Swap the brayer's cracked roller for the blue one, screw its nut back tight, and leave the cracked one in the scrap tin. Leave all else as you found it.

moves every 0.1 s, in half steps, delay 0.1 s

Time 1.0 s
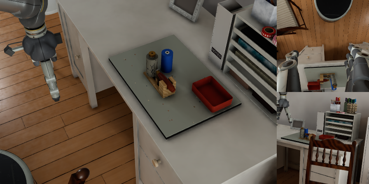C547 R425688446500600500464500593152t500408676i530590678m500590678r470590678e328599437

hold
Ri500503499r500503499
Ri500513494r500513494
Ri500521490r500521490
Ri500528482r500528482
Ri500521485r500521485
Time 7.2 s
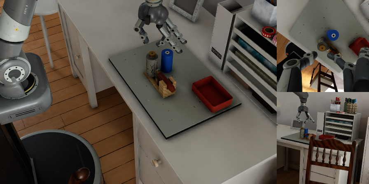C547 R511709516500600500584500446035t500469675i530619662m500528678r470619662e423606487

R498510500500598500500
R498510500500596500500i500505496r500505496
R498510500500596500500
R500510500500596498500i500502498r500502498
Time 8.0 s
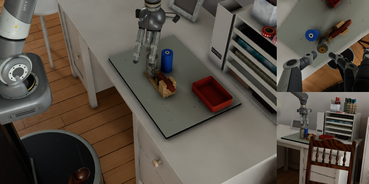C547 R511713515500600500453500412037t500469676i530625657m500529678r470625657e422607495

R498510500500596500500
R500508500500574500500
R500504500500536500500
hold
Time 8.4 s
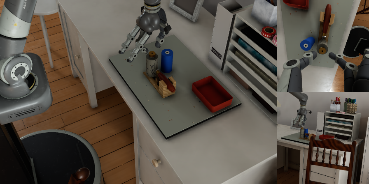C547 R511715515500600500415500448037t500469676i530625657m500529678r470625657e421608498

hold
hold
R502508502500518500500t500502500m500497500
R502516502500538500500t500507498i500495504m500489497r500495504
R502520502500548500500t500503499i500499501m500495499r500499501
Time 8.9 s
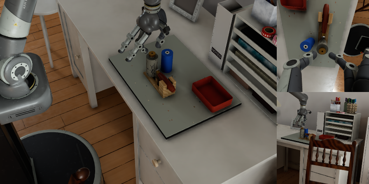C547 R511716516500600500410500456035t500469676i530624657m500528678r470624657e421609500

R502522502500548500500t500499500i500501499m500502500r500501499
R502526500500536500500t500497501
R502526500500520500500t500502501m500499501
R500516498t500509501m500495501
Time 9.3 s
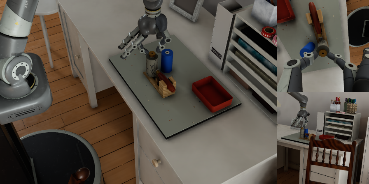C547 R511722516500600500401500485033t500471675i530624657m500527677r470624657e423611504

Rt500502500m500497500
Rt500513496i500495504m500481493r500495504
Rt500523490i500493506m500464483r500493506
Rt500531485i500493506m500455474r500493506
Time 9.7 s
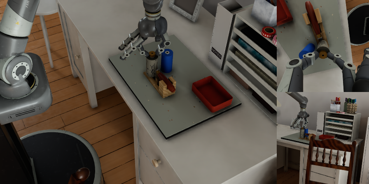C547 R511723516500600500401500487021t500476675i530623658m500521677r470623658e423611504

Ri500492506m500457475r500492506
Rt500530485i500492506r500492506
Ri500492506m500457476r500492506
R500496500i500492505r500492505
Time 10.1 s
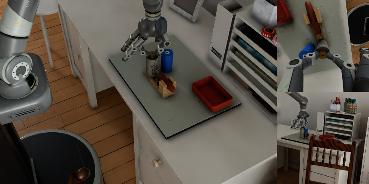C547 R511723516500600500401500487019t500478675i530613666m500520676r470613666e423611504

R500494500i500492505r500492505
Ri500492505r500492505
Ri500492505r500492505
Ri500492504m500456475r500492504
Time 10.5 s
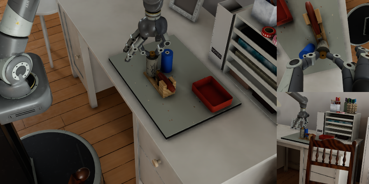C547 R511723516500600500401500487019t500478675i530604672m500520676r470604672e423611504

hold
R500498500500494500500
R500498500500482500500i500496501r500496501
R500496500500470500500
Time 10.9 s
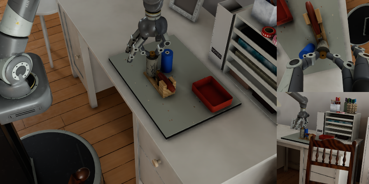C547 R511723516500600500401500483019t500478675i530597675m500520676r470597675e423611503

R500496500500458498500
R502498500500444498500
R500498500500430500500
R502496500500442500500
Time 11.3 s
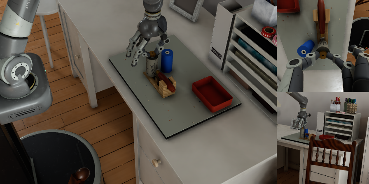C547 R511723516500600500414500449019t500478675i530594676m500520676r470594676e424610500

R500496500500472500500
hold
hold
R500498500500456500500
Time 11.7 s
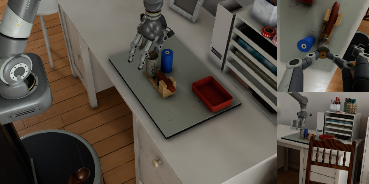C547 R511723516500600500425499433019t500478674i530594676m500520676r470594676e424610500

R500498500500410500500
R500498500502394500500
R500498500502394500500
R500498502500394498500
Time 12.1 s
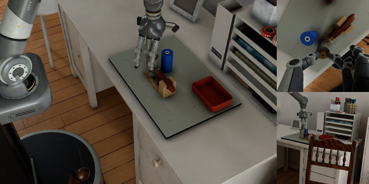C547 R511723516499600500480500402019t500478674i530594676m500520676r470594676e426609495

R500498502500394498500
R500496500500394500500
R500496500500394502500
R500498500500394500500
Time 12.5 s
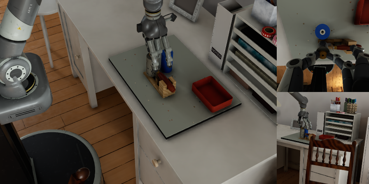C547 R511723516500600500557499418019t500478674i530594676m500520677r470594676e427608490

R500498502502394500500
R498498500500394500500
R498496500500394500500
R498496500500396500500
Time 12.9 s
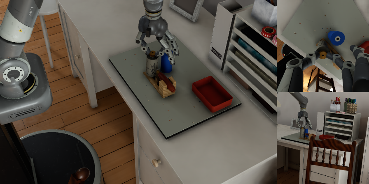C547 R511723516500600500599500485019t500478674i530594676m500520677r470594676e429608486

R500496500500398500500
R500496502500400500500
R498498502500400502500
R498498500500400502500
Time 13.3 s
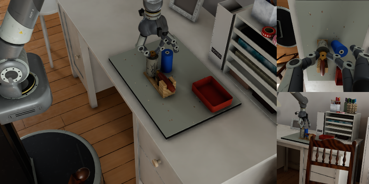C547 R511723516500600500581500559019t500478674i530594676m500520677r470594676e430608482

R498498500500400500500
R498496500500400500500
R500496500500398500500
R500498498500398500500
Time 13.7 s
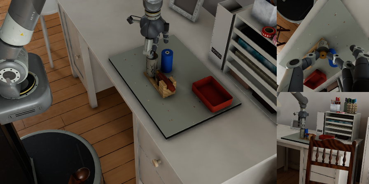C547 R511723516500600500517500599019t500478674i530594676m500520677r470594676e432608478

R500498498500400500500
R500498500500400500500
R500498500498398500500
R500496500498400500500
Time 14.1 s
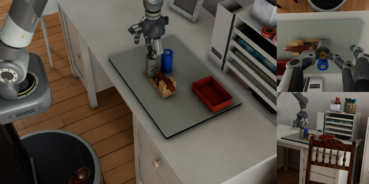C547 R511723516500600500443500582019t500478674i530594676m500520677r470594676e433609474

R500496500500400500500
R500496498500400500500
R500498498500398500500
R500498500500412500500t500520492m500469486
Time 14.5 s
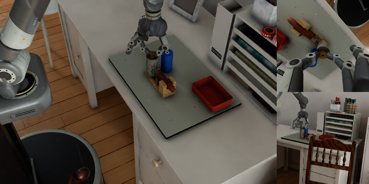C547 R511722516500600500402500520019t500478674i530594676m500520677r470594676e435610470

R500498500500450500500t500505499m500492498
Rt500499500m500501500
Rt500498500m500502500
R500498500500516498500t500497499m500503499
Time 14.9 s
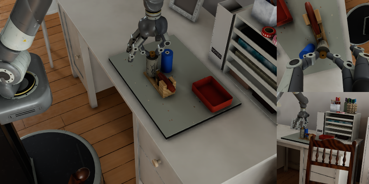C547 R511722516500600500401499488023t500476675i530594676m500522678r470594676e436610469

R500498500500554498500t500497499
R500500500500586500500t500497500i500504498m500502500r500504498
R500502500500600500500
R500502500500602500500
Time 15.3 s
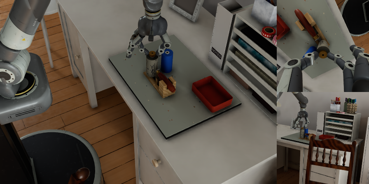C547 R511722516500600500406500533028t500473674i530595675m500525677r470595675e434609472

R498500500500600500500i500505498r500505498
R500498500500600500500t500498500i500515492m500501500r500515492
R500500500500602500500t500498501i500519489m500502501r500519489
R500500500500602500500t500497501i500516490r500516490
